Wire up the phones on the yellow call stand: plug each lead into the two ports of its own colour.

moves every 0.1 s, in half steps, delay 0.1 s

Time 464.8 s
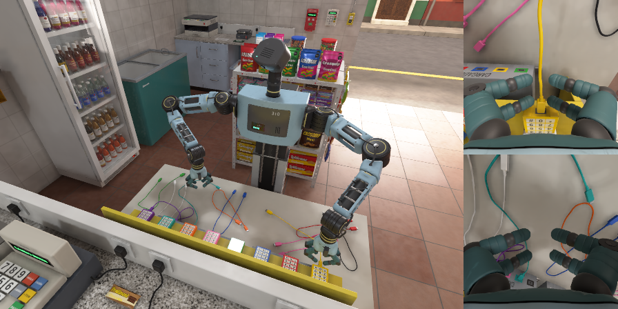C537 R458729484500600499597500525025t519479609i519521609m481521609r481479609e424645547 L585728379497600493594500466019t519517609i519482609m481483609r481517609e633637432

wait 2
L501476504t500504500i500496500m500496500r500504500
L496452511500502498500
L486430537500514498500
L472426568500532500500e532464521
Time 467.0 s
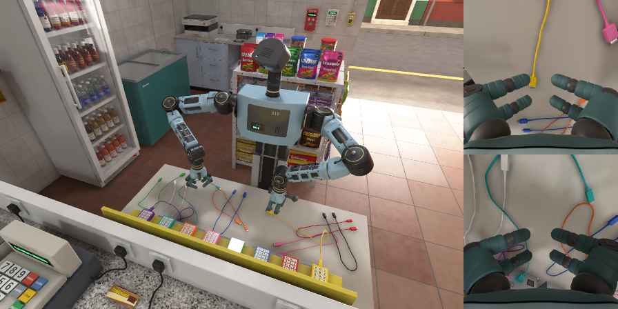C537 R458729484500600499597500525025t519479609i519521609m481521609r481479609e424645546 L554740451500600500443500418025t519521609i519479609m481479609r481521610e612646426

L504548520e500548510
L504526511e510532508
Le505516505
hold
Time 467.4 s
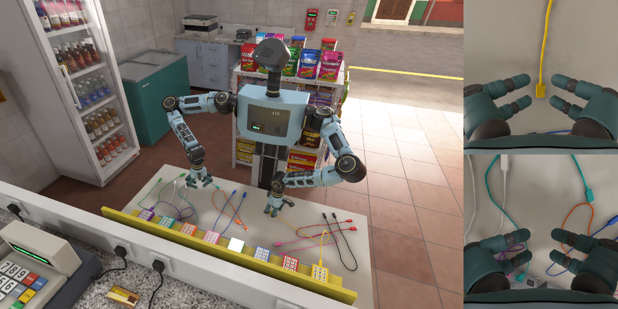C537 R458729484500600499597500525025t519479609i519521609m481521609r481479609e424645546 L554748454500600500439500420025t519521609i519479609m481479609r481521610e612652427

hold
hold
L500510502500502500500
L500522500500504500500
L498532500
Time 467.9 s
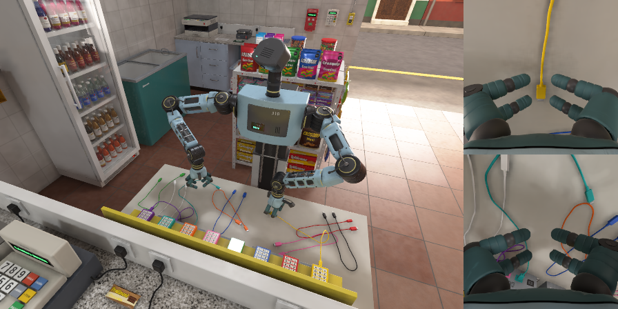C537 R458729484500600499597500525025t519479609i519521609m481521609r481479609e424645546 L554749454500600500439500421025t519521609i519479609m481479609r481521610e612653427

L500536500500504500500
L500532500
L502526502
hold
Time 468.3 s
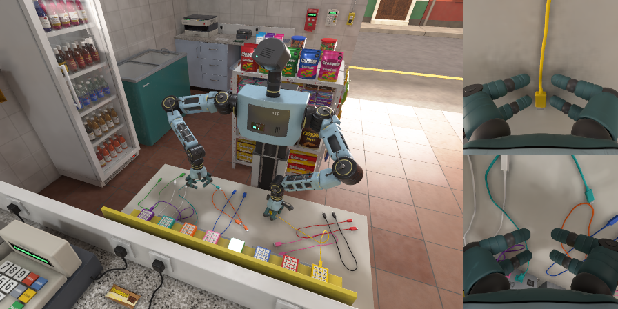C537 R458729484500600499597500525025t519479609i519521609m481521609r481479609e424645546 L553755454500600500438500422025t519521609i519479609m481479609r481521609e610656428

L502510502
Lt500495500i500504500m500505500r500495500
hold
Li500504501
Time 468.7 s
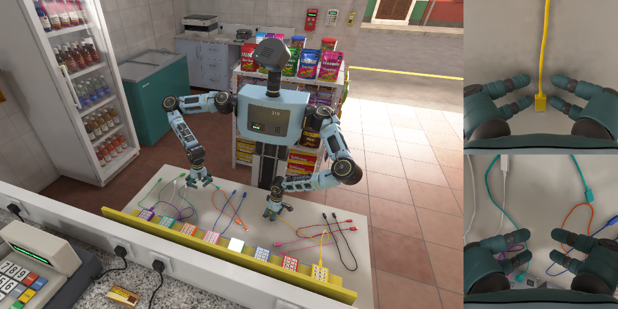C537 R458729484500600499597500525025t519479609i519521609m481521609r481479609e424645546 L553755454500600500437500422022t519518608i519481608m481481608r481519608e610656428

Lt500496501i500504501m500504501r500496501
Lt500496501i500504501m500504501r500496501
Lt500496501i500504501m500499501r500501501
Lt500496501i500504501
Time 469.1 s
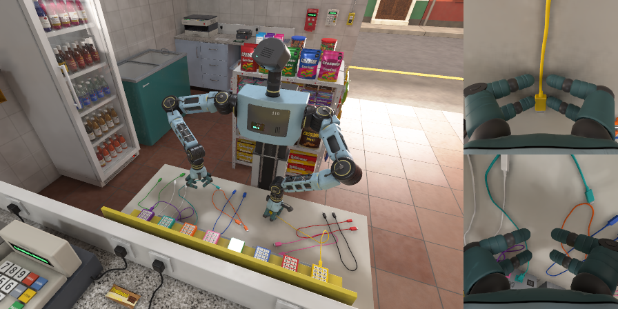C537 R458729484500600499597500525025t519479609i519521609m481521609r481479609e424645546 L553755454500600500437500422013t519514608i519485608m481485608r481515608e610656428

Lt500496501i500504501
Lt500496501i500504501
Lt500496501i500504501
Lt500496501i500504501
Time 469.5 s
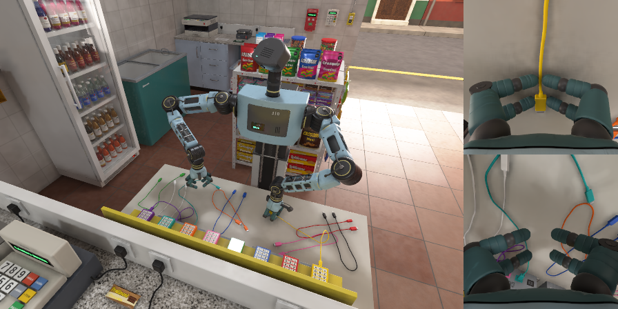C537 R458729484500600499597500525025t519479609i519521609m481521609r481479609e424645546 L553755454500600500437500422001t519508608i519490608m481485608r481516608e610656428

Lt500496501i500504501
Lt500498499i500504498m500504499r500496499
Lt500492493i500514489m500514490r500485490
Lt500486486i500521479m500522480r500478480
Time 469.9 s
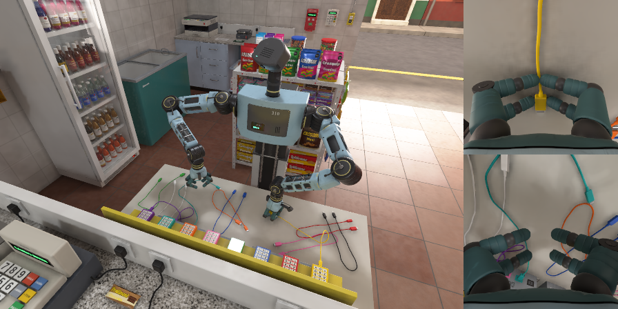C537 R458729484500600499597500525025t519479609i519521609m481521609r481479609e424645546 L553755454500600500437500422000t519506608i519491608m481485608r481515608e610656428

Lt500485485i500522476m500523478r500477478
L504504501500500500500t500487487i500520479
Lt500487488i500519480m500521480r500479480
hold
hold
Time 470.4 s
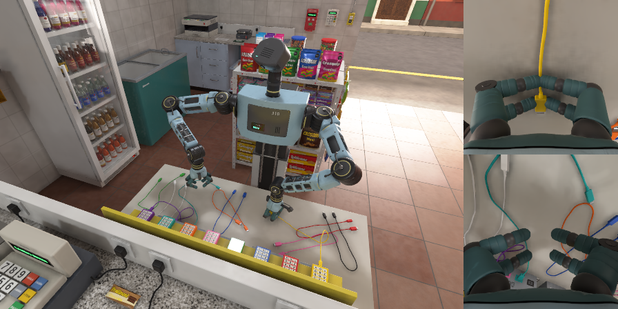C537 R458729484500600499597500525025t519479609i519521609m481521609r481479609e424645546 L553756454500600500437500422000t519504606i519495606m481487606r481513606e610656428

L506476499
L511444492500496500500
L528404475500482500500
L547378455500464500500
L566366435500440500500
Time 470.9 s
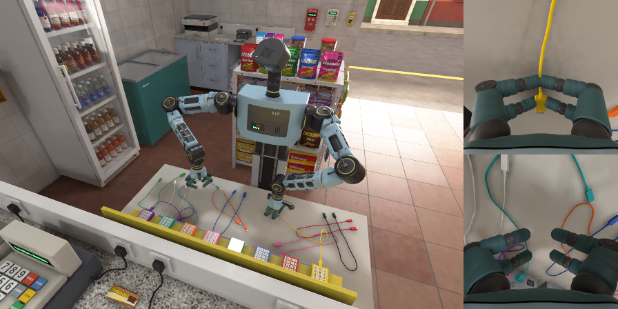C537 R458729484500600499597500525025t519479609i519521609m481521609r481479609e424645547 L555746452500600500441500419000t519504606i519495606m481487606r481513606e618648428

L577362423500420500500
L584366414500402500500
L589374411500390500500
L597396409500378500500
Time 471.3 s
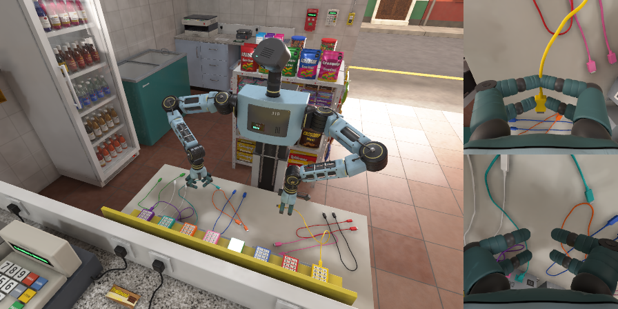C537 R458729484500600499597500525025t519479609i519521609m481521609r481479609e424645547 L566727441499600499474499403000t519504606i519495606m481487606r481513606e635639433

L597428407500370500500
L569496408500364500500e539498536
L530562405500362500500e483510485
L479612406500374500500e428524438
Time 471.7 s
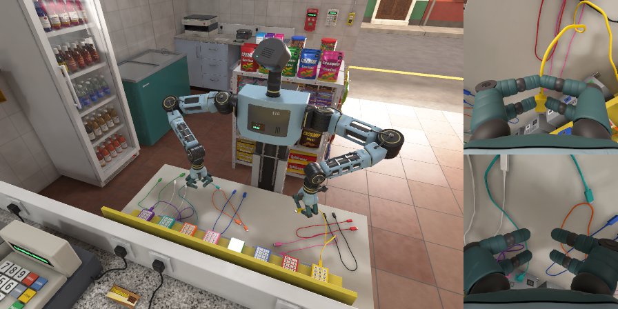C537 R458729484500600499597500525025t519479609i519521609m481521609r481479609e424645546 L581715424499600499551500414000t519504606i519495606m481487606r481513606e650636444

L444634406500390500500e394540420
L429634409498418500500
L431624413496446501500
L448600426496472501500
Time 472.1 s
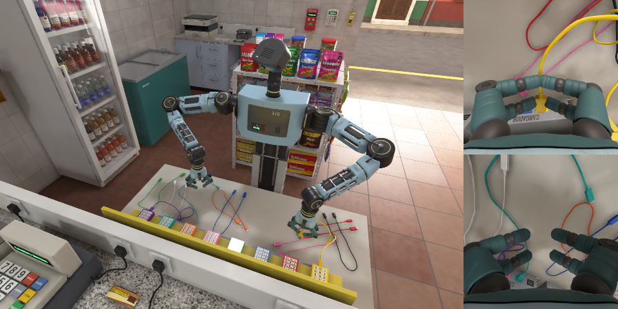C537 R458729484500600500597500525025t519479609i519521609m481521609r481479609e424645546 L573736409500600500590500457000t519504606i519495606m481487606r481513606e632643432

L465572441
L481544463
L490522479
hold
